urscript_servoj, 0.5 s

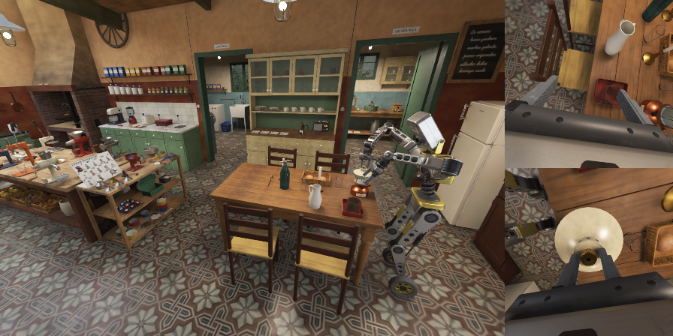R joints 124 37 -125 110 -68 70 149, 410 -158 286, 0 0 -100, 100 4 0, 38. L joints -14 119 25 118 97 -59 43, 456 319 398, 53 0 -85, -1 -100 0, 110. Torso joints 459. Base. Camera 681 1789 1084, 35 -84 -41, -93 -37 -3
servoj([2.1726, 0.6465, -2.1758, 1.9231, -1.1809, 1.2297, 2.5967]) # right
rq_move(166) # right
servoj([-0.2467, 2.0835, 0.4311, 2.0642, 1.7011, -1.0270, 0.7581]) # left
rq_move(0) # left
set_torso([0.459])
set_base([0.000, 0.000, 0.0000])

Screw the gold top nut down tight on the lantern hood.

servoj([2.1029, 0.6805, -2.0863, 1.9219, -1.2313, 1.2916, 1.9456]) # right
set_base([0.000, 0.000, 0.0003])
